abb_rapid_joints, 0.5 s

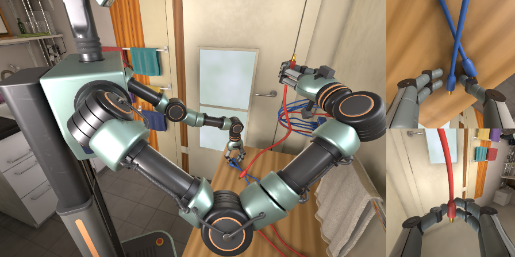R joints 42 35 91 122 -75 -138, 572 -211 1389, 21 97 14, -98 22 0, 9, tips 0 -12 143, 12 14 146, -12 15 146. L joints 47 -12 28 -10 -69 8, 638 111 800, 10 0 -99, -99 6 -10, 30, tips 0 24 146, 12 -23 147, -12 -23 146. Torso joints 787. Base. Camera 137 -634 1523, 28 82 -51, 94 -33 -2
T_ROB_R: MoveAbsJ [42.4,34.9,90.6,122.2,-75.2,-137.8], vmax, fine, tool0;
T_ROB_R: g_MoveTo 9.5;
T_ROB_R: Set_thumb [0.0,-11.9,143.4];
T_ROB_R: Set_index [11.5,14.1,145.9];
T_ROB_R: Set_middle [-11.5,15.2,146.2];
T_ROB_L: MoveAbsJ [46.7,-11.9,27.7,-9.8,-69.2,8.2], vmax, fine, tool0;
T_ROB_L: g_MoveTo 30.4;
T_ROB_L: Set_thumb [0.0,24.5,145.7];
T_ROB_L: Set_index [11.5,-23.1,146.5];
T_ROB_L: Set_middle [-11.5,-22.9,146.5];
Set_torso [787.5];
Set_base [0.0,0.0,0.0];

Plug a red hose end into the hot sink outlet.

T_ROB_R: MoveAbsJ [42.4,35.0,90.7,122.3,-75.2,-137.7], vmax, fine, tool0;
T_ROB_R: g_MoveTo 0.0;
T_ROB_R: Set_thumb [0.0,18.3,123.9];
T_ROB_R: Set_index [11.5,-12.1,132.7];
T_ROB_R: Set_middle [-11.5,-12.9,132.2];
T_ROB_L: MoveAbsJ [44.8,-12.1,32.4,-10.1,-72.0,7.6], vmax, fine, tool0;
T_ROB_L: g_MoveTo 29.2;
T_ROB_L: Set_thumb [0.0,23.5,145.6];
T_ROB_L: Set_index [11.5,-23.2,146.8];
T_ROB_L: Set_middle [-11.5,-22.7,146.4];
Set_base [0.0,0.2,0.0];
